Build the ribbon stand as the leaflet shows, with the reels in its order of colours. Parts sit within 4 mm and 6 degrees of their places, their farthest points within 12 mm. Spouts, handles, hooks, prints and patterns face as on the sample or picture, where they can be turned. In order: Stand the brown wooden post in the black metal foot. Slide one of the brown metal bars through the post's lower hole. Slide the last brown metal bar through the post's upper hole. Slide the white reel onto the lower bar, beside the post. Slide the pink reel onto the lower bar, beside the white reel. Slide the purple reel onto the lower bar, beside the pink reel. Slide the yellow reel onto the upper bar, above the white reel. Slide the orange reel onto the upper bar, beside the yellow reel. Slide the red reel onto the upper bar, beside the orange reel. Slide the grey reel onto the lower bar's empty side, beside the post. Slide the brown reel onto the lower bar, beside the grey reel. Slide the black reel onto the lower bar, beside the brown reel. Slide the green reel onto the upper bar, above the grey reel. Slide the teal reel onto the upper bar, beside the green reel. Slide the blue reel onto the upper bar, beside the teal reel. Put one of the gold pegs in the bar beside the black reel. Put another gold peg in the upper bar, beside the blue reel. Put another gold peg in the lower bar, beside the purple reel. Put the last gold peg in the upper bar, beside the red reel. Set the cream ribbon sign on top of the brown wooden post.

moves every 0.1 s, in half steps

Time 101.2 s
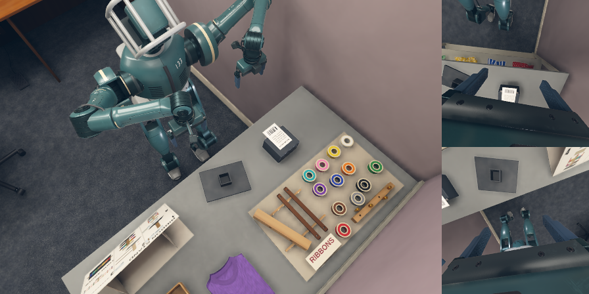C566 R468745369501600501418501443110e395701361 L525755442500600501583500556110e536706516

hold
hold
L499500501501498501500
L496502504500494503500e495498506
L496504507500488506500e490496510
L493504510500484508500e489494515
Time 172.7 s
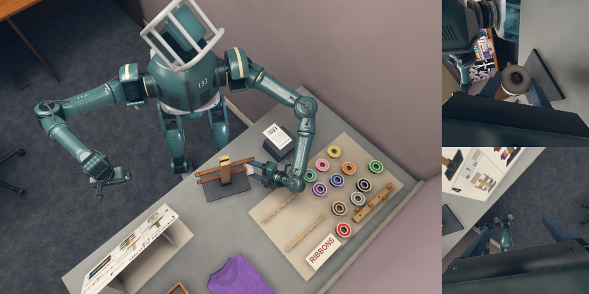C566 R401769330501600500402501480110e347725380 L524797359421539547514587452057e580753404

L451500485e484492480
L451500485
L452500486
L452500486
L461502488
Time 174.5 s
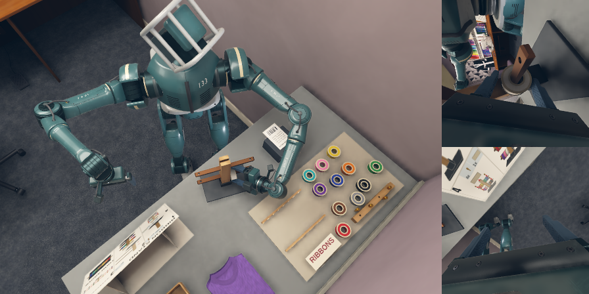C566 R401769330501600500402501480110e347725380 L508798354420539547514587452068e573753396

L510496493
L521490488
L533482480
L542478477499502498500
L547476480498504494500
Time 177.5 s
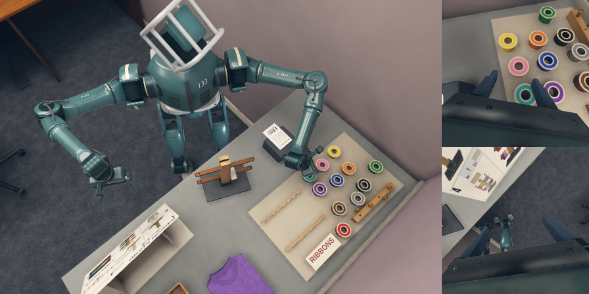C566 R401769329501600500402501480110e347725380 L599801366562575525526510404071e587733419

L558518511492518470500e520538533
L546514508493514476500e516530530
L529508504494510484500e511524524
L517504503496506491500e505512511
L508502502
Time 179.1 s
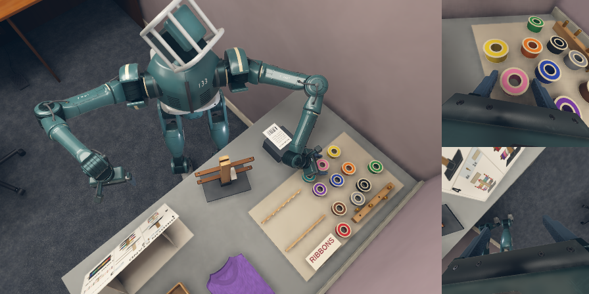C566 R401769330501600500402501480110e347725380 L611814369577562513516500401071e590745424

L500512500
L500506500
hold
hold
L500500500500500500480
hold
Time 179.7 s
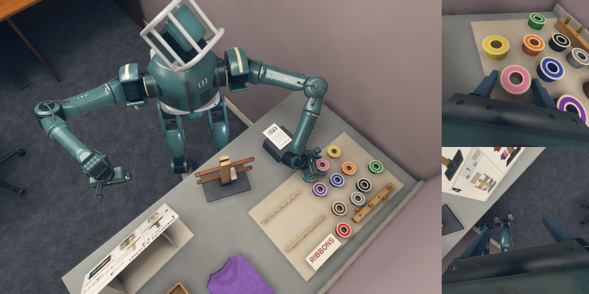C566 R401769330501600500402501480110e347725380 L611815369577562513516500401070e590746424

hold
hold
hold
hold
L500500500500500500493
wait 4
L500488500
L500476500
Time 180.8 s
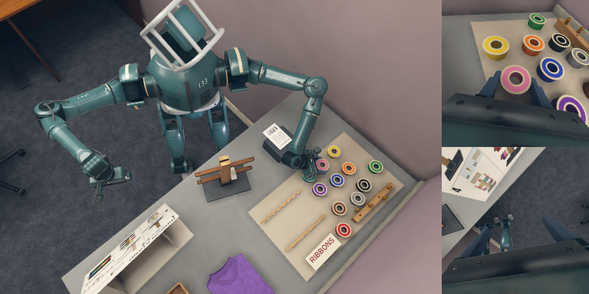C566 R401769329501600500402501480110e347725380 L611814369577562513516500401058e590745424

L497460499501498502500
L490450499502496506500
L478456500504492514500
L467470501507486522500
L457480500509484528500
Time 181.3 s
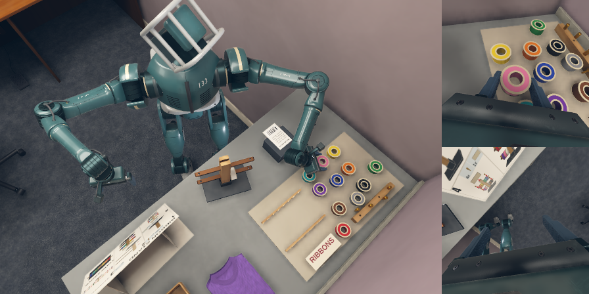C566 R401769330501600500402501480110e347725380 L606804369570569519522505403058e590742425

L453482498508482530500
L451482499508482530500
L451484499510482529500
L451484499510482529500
L451482499510482532500e490490478
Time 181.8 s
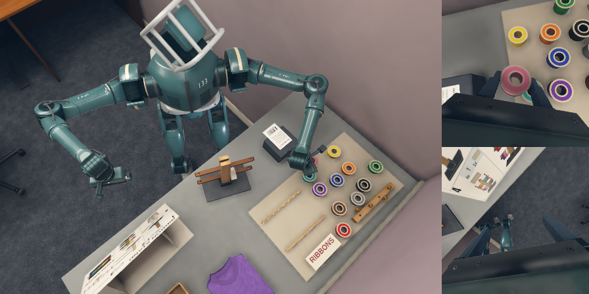C566 R401769330501600500402501480110e347725380 L593799368543583535534521408058e588740420

L448480499510482532500e489484481
L450480497508482530500e488482479
L450480497510482529500e489484483
L451478499510482529500e489486483
L450480497508482530500e490486485
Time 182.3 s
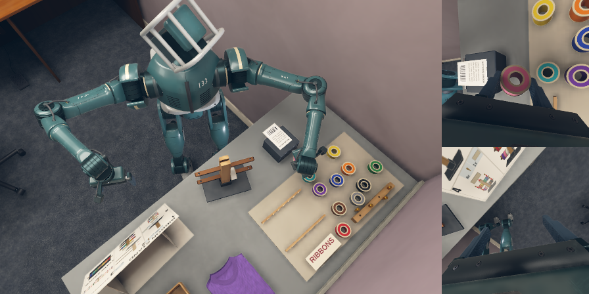C566 R401769330501600500402501480110e347725380 L579793368511587548539540417058e585736415

L450478497508482530500e491490487
L450478497508482530500
L450480497510482532500e494502487
L449484496510482532500e492496488
L451490495510482529500e493502486
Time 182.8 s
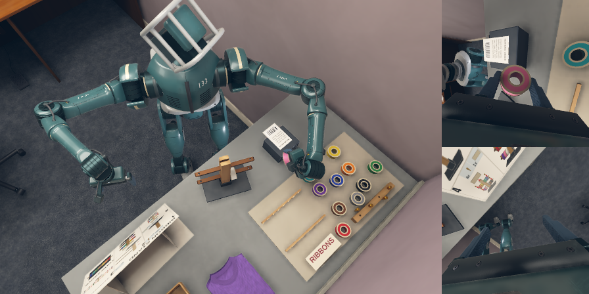C566 R401769330501600500402501480110e347725380 L565788367477581554538558428058e583734411

L451496495510482529500e496512491
L449502496508482530500
L451510495508482530500
L451516495510482532500
L451522495510482532500
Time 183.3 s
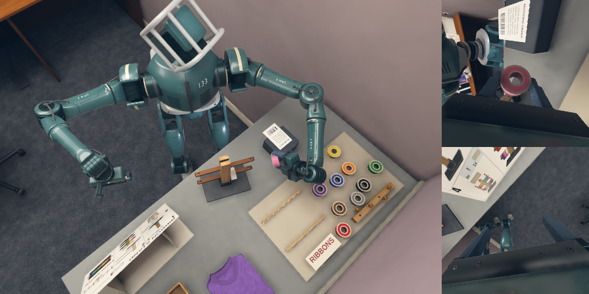C566 R401769330501600500402501480110e347725380 L552789365447565554529574440058e583740409

L452526494508482530500
L453528495510482529500
L452528494510482529500
L456524491507486524500
L461516492505490518500
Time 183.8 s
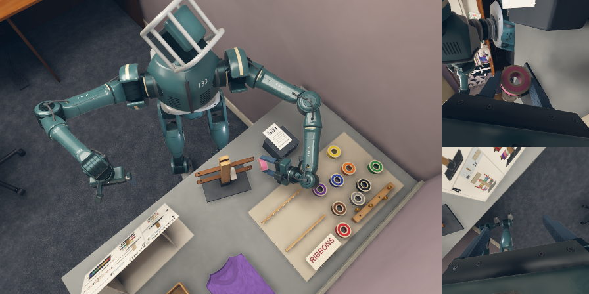C566 R401769329501600500402501480110e347725380 L539796363424543549516585451058e582749408

L469508494
L479504495
L491500497
hold
hold
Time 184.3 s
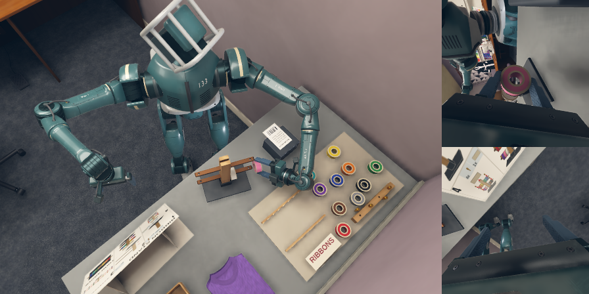C566 R401769330501600500402501480110e347725380 L534797362421539548514587452058e582751407

L500500500
hold
L500500500501500502500
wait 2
L494498499
L488498496500498500500
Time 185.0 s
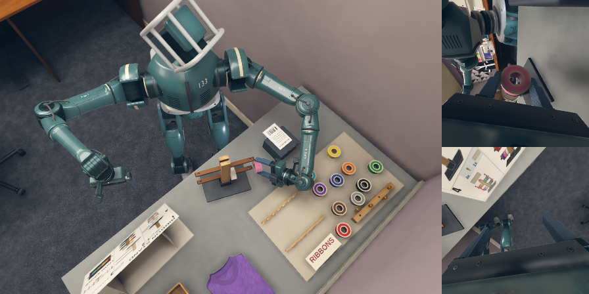C566 R401769330501600500402501480110e347725380 L534797362421538548513587452058e582751406

L482500495
L478500493
L472500490
L466500489
L461500488
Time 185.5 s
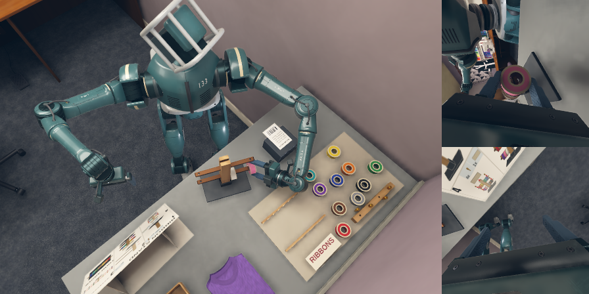C566 R401769330501600500402501480110e347725380 L527797360421538547514587453058e580751404

L455500487
L454500485
L457500486
L466502489e486494483
L476506492498500501500
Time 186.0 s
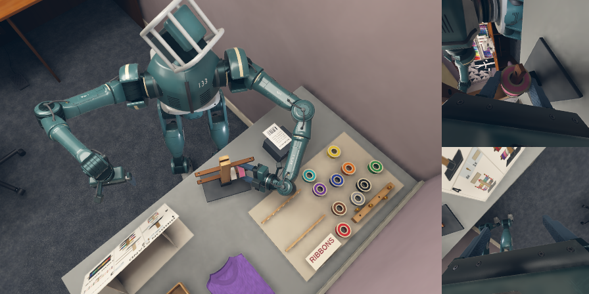C566 R401769329501600500402501480110e347725380 L516797356421538547514587453058e576751399

L486506497
L492504498
hold
hold
hold
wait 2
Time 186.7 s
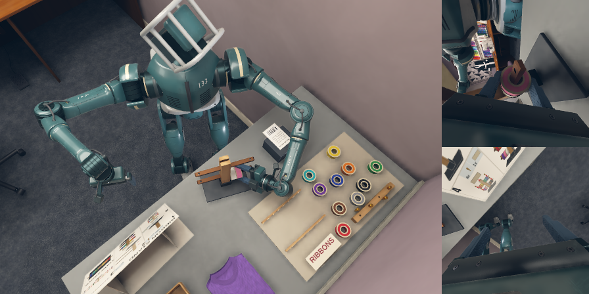C566 R401769330501600500402501480110e347725380 L513798356420538547513587452058e575752398

L500500500500500500511
hold
hold
hold
L503498498
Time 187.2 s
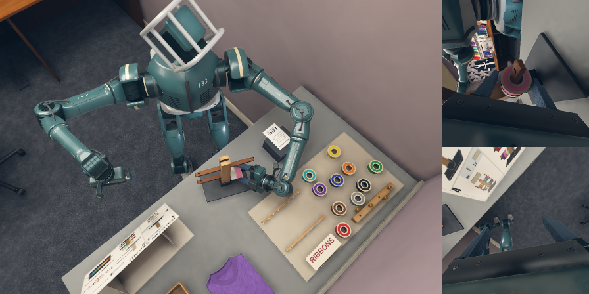C566 R401769330501600500402501480110e347725380 L513798356420538547513587452069e575752398

L510494493
L523488487
L534482479
L542482477499502498500
L545484477497504495500
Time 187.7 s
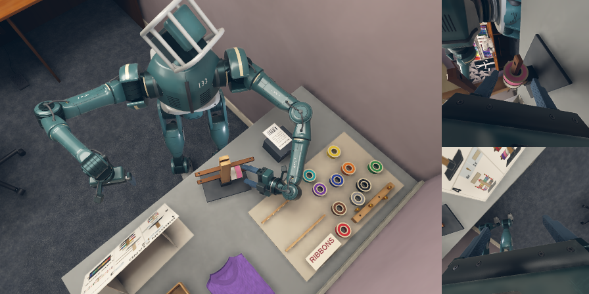C566 R401769330501600500402501480110e347725380 L522794351421539547514586451069e574751397

L545490482493508490500
L547498488489514483500
L547506495487520480500
L547510498484522477500
L548512499485522474500
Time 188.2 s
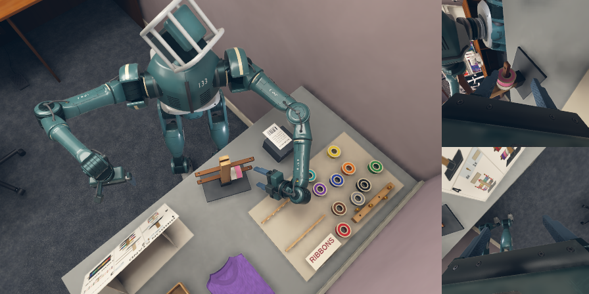C566 R401769329501600500402501480110e347725380 L535795349437558553519577439069e570747393

L548512499485524474500
L548512499483524475500
L548512496483522475500
L549512498483522475500
L548510496483524475500
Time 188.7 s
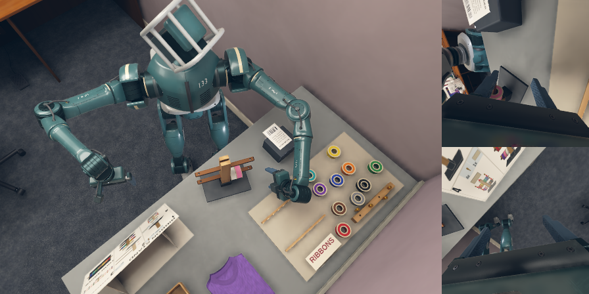C566 R401769330501600500402501480110e347725380 L548798348465578553521561424069e570741393

L548510496484524472500
L548510496484522472500
L550510495483522475500
L549508494483524475500
L549508494483524475500
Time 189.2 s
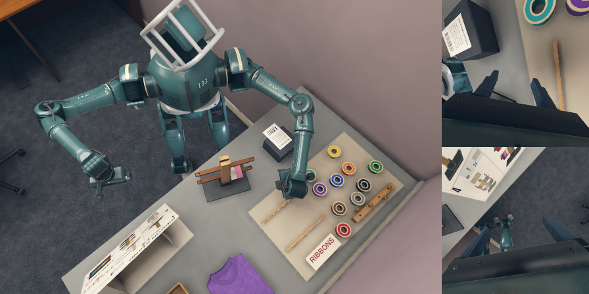C566 R401769330501600500402501480110e347725380 L561801347497590543516543411069e571736395

L549508494483522475500
L549506494483522475500
L549506494485522474500
L549506494485522474500
L548506492483524475500
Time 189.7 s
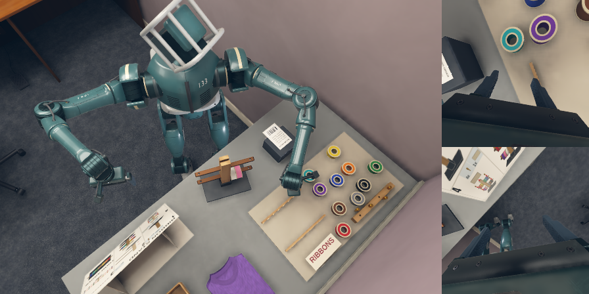C566 R401769329501600500402501480110e347725380 L574803345526593527505526404069e575732400

L548504492483524475500e521498527
L548504492483522475500e522508526
L548504492483522475500e525514529
L547504490485522474500e522512529
L545502492485522474500e522516529
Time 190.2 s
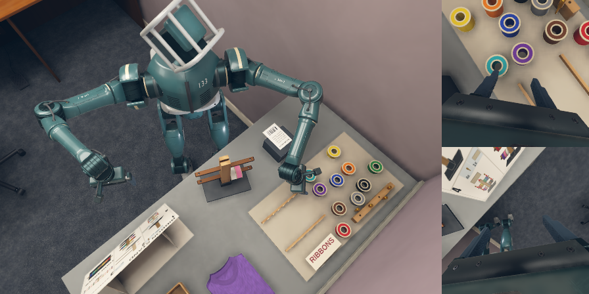C566 R401769330501600500402501480110e347725380 L587804343552586504488512401069e581734408

L545502492483524475500e524520532
L548502492483524475500e522516533
L547502490483522475500e521514534
L542502491483522475500e520522533
L540502492486522476500e518526531
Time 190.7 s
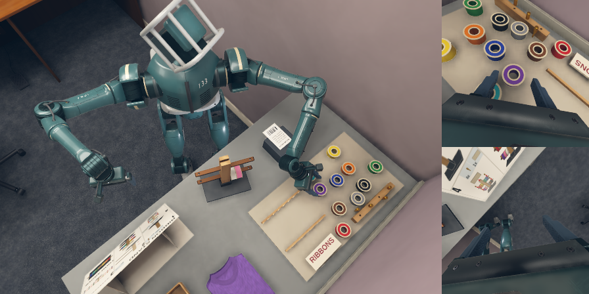C566 R401769329501600500402501480110e347725380 L600805341568570479469502405069e587739417

L534500494488518479500
L523500494491512487500
L512500497496506493500
L506500498498502497500
L503500501
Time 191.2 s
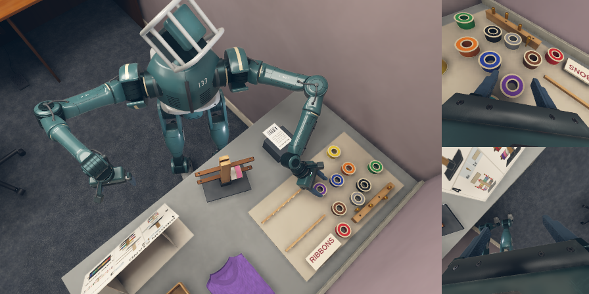C566 R401769330501600500402501480110e347725380 L604805340572562470462500408069e589741421

hold
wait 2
L501510502
L501522502
L500530500
L500532500
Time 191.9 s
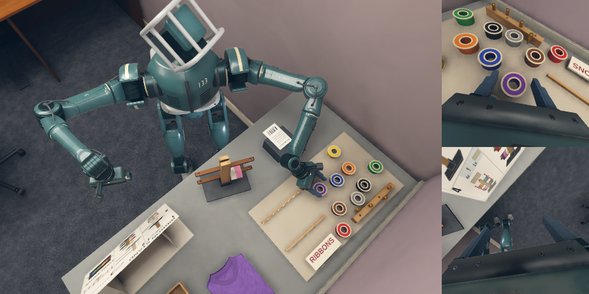C566 R401769330501600500402501480110e347725380 L605809340572562470462500408069e589743420

L500532500498502501500
L500526500
L500518500500500500500
L499512498
hold
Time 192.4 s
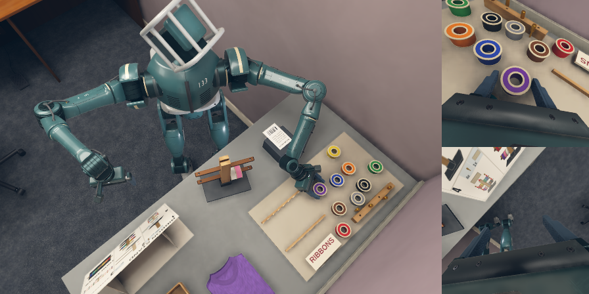C566 R401769330501600500402501480110e347725380 L605815340572562469461499408069e588745418

hold
L500500500500500500482
hold
hold
hold
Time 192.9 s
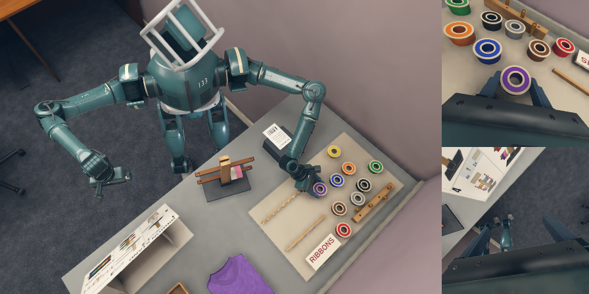C566 R401769330501600500402501480110e347725380 L605815340572562469461499408057e588746418

hold
hold
L500488500
L500474500
L497458502501498502500e503478512
L493450504503494505500
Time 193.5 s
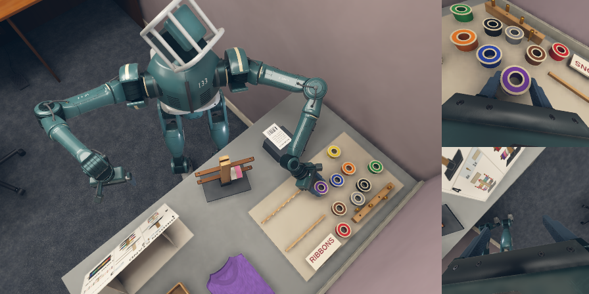C566 R401769330501600500402501480110e347725380 L604809340572563470462499407057e589743420

L482458510507488514500
L472474512512484521500
L464484515514480524500
L461488517515478526500
L461488517515478526500
